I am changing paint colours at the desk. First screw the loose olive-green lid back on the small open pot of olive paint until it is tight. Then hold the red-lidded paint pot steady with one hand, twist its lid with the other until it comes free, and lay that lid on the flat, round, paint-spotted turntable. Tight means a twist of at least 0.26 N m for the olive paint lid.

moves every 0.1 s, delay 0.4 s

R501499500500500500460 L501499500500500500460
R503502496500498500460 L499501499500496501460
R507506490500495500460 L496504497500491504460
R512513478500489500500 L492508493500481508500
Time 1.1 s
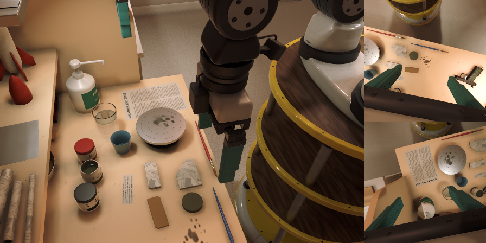C546 R461605441500600500523500403110e545515456 L514605332500600500523500403110e592501354

R518520466500482500471 L487513489501470512500
R523525457500478500500 L482516487502464514464
R524527454500477501500 L481516485504461516500
R525527453500477501500 L480516485506460517500
R525527454500476500500 L480516485509461518500
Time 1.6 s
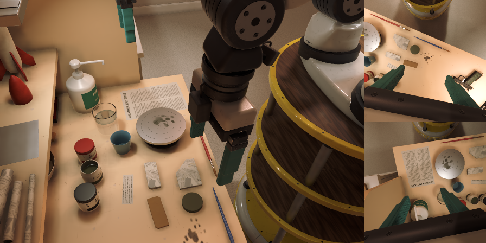C546 R464610434500600500535500406068e546514455 L511608330492600499544503410087e592501353

R525528453499476500500 L480516486512462518500
R525529453499477500500 L480516485514462518500
R524527454500477500500 L480516486516463519500
R523527455500477500500 L479516488518465519500
R522524460500479500500 L481515490518469517500
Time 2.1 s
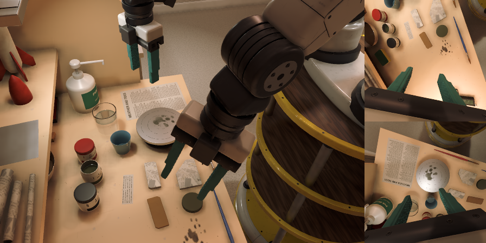C546 R477625408500600500573500431066e546515446 L499618322464593496588532464061e590502353

R519521465499482500500 L484513494517474515500
R517518468499484500500 L486510496517478514500
R519521465500482500500 L483511497520477515500e515539438
R522525459500479500500 L479513497525474518500e515555432
R523528456499477500500 L476514497529474520500e518573427
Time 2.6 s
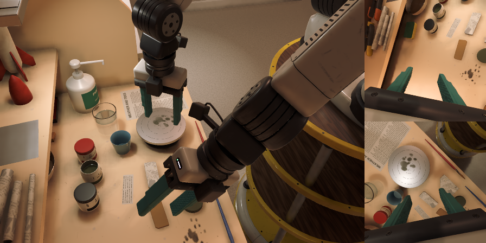C546 R489640384500600501594500467066e542521434 L488627315440580492573558536061e588508339

R522528458499476500500 L476513496531475521500e521588430
R520527463499476500500 L477512496531477521500
R518526468499478500500 L478511496531479520500
R513520476499482501500 L483508496526484517500
R509513484500488501500 L489505496518489512500
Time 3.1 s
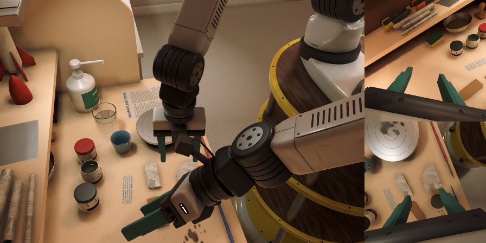C546 R500654362500600500600499506066e539530421 L477636313423563493528544585061e596533305

R505506492500494500500 L494502499510494507500
hold
hold
R501499501 L501498500500500501500
hold
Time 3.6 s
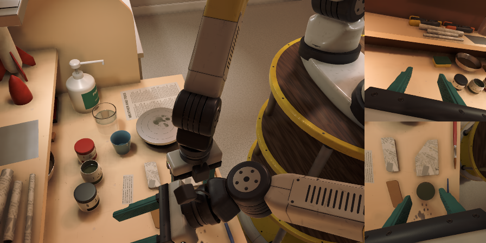C546 R507665347500600501592500539066e537541409 L468641310410544492492502600061e605578284

hold
hold
hold
R501498502 L501498503
L501498504
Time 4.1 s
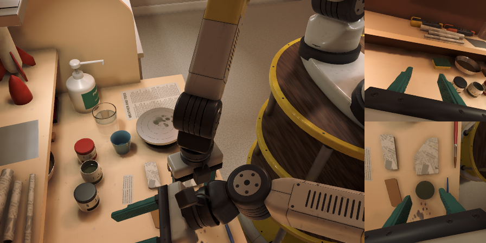C546 R507666347500600500592500539066e537542409 L468641310410542492491500600061e606582284

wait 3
R500507502
R500514502
R500520502
R501521501
R500516501
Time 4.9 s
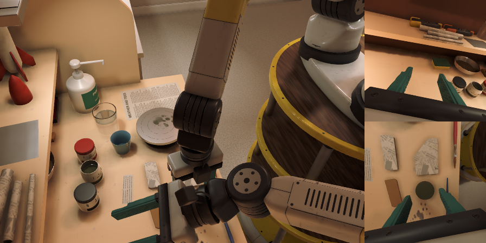C546 R507665347500600500592500539066e537542409 L468641311410542492491500600061e605582284

R500510502
R501504502
R501501501
hold
R501499501499499500494
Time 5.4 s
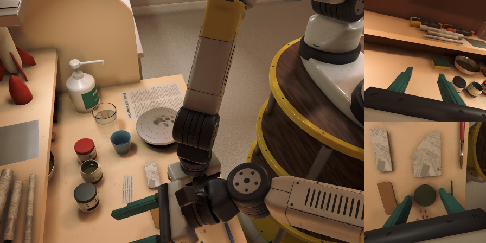C546 R507675347500600500592499539066e535548406 L468641311410542492491500600061e606582284

R501499501
R501499501500500500500
hold
hold
R500499501500500501494
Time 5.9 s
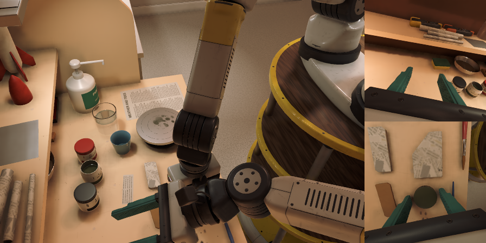C546 R507677347500600500592500540066e535548406 L468641311410542492491500600061e606582284

hold
R501499501500500500494
hold
hold
hold
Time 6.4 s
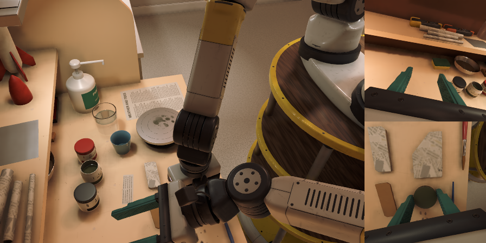C546 R507677347500600500592500540054e535548406 L468641311410542492491500600061e606582284

R501499501500500500494
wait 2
R500494501499498500500
R499487502499495500500
R495478506500492500500
R489470511500488500500
R483464518500486500500
R478462523500485500500 L500499502
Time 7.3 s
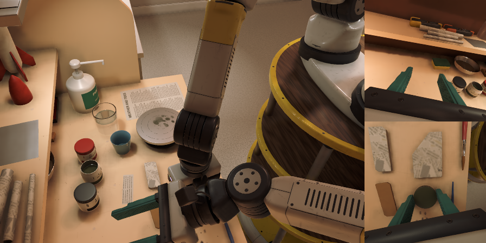C546 R507676347500600500591500541052e535548407 L468641311410542492491500600061e606582284

R475463525500485500500 L498501509
R474465526501485500500 L495503518
R472470528501485500500 L490506533500499501500
R470477530500485500500 L485510545
R467485533500485499500 L483511551499499501500
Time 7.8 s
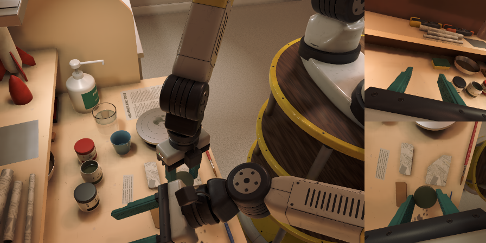C546 R499659355500600500580501560052e533539418 L468641311410542492491500600061e605582284

R465490534500485500500 L483511552499499501500
R465493535500485500500 L483511554500499502500
R464493536500485500500 L483512554500498502500
R465494535500486500500 L485514550
R469494531500487501500 L486516545500499501500
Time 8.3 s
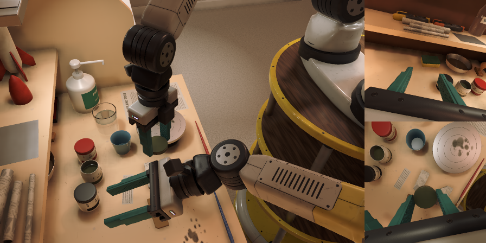C546 R483645370500600500559500581052e530536433 L461646330409541490490500599061e592591288

R478495523500490501500 L488519538500499502500
R486497515500494500500 L491520532
R494498507 L494516522499499501500
R499499502 L496510514
R501499500500500501500 L499504507
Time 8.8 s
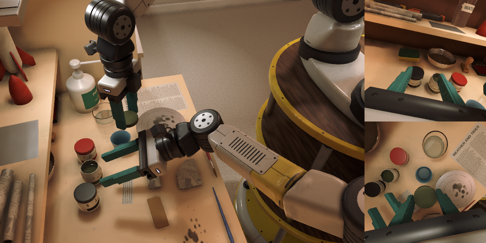C546 R464642389500600500534500594052e524541445 L452654357409539488487500599061e571605301

hold
L501499500
hold
R501500501
hold
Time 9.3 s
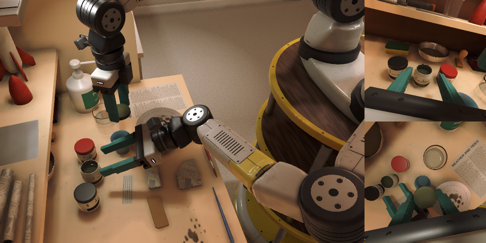C546 R460641393500600500529500596052e523543447 L449661368408537487486500599061e563613310

L501499500
R501500500 L501499499
hold
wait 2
L498505499
L494511499
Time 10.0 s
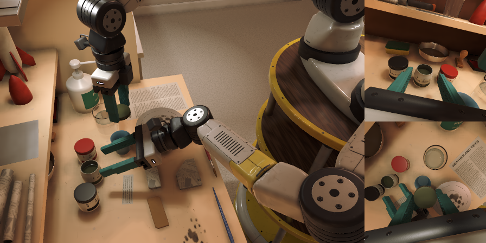C546 R460641393500600500529500596052e523543447 L449661368408537487486500599061e563613309

R501499500 L489517498
L486520498
L485518498
L486513498
L489508498
L492504499
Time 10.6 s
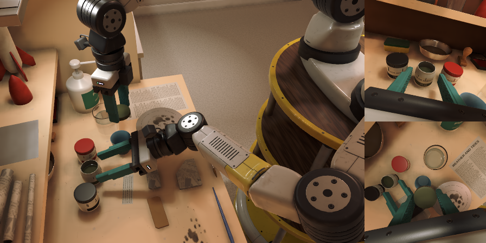C546 R460641393500600500529500596052e523543447 L445667367408537487486500599061e562616311

L496501499
hold
L501499500
L501499500500500500460
L501499500500500500460
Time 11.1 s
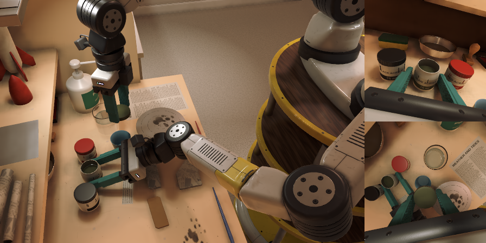C546 R460641393500600500529500596052e523543447 L438673366408537487486500599061e560619315

L501499500500500500460
L501499501500500500460
L501499501500500500490
L501499501500500500490
L501499500500500500490
hold
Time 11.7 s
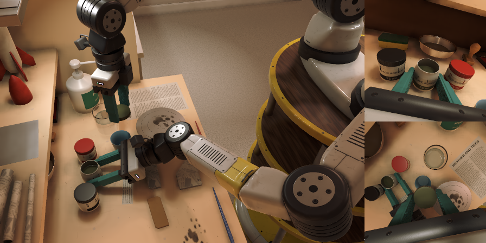C546 R460641393500600500529500596052e523543447 L438673366408538487486500599051e560619316

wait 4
R501501492 L503495501
R500504481 L508492502
R499509467 L516489503
R498513459 L524488504
R498516461 L530489505
R498516469 L531492505
R499513479 L523494504
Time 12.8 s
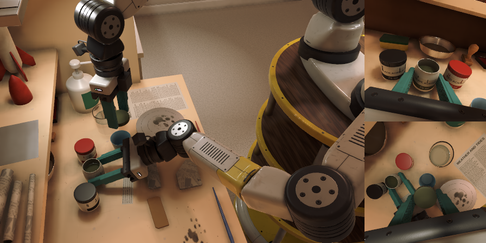C546 R459643387500600500529500596052e523545443 L441671366408538487486500599051e560619315

R500509488 L514496503
R501504495 L507498502
L503499501
R501499501
hold
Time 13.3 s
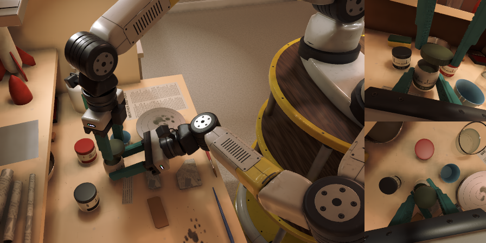C546 R458651369500600500529500596052e521558427 L454667368408538487486500599051e566617308

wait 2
L500499502
hold
R501498501 L501499502
R501498501 L501499501
hold
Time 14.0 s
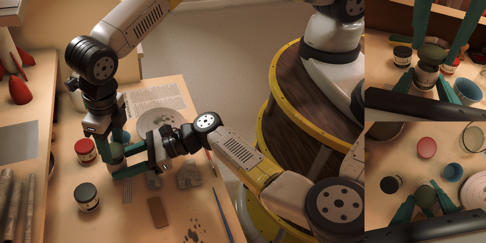C546 R458652368500600500529500596052e521559426 L455667368408538487486500599051e567617308

hold
R500506502
R500512502
R500514501
R500512501
R501509501
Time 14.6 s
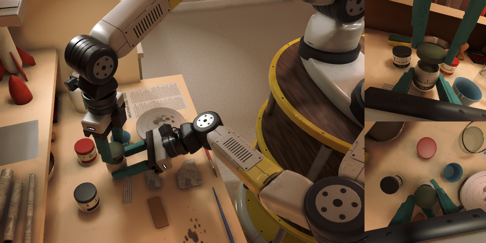C546 R457652369500600500529500596052e521559426 L455667368408538487486500599051e566618308

R501506501500502500500
R501503501500512500500
R501501501500525501500
R501500502500539501500
R501500502500549500500
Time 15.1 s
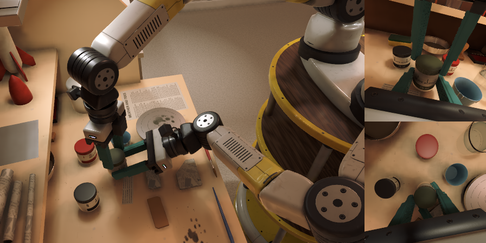C546 R457658369500600500529500596052e520563425 L455667368408538487486500599051e566617308

R501501501500554500500e501501495
R501500501500555501500
R502500502500555501500
R502501501499555501500
R502501501499555501500
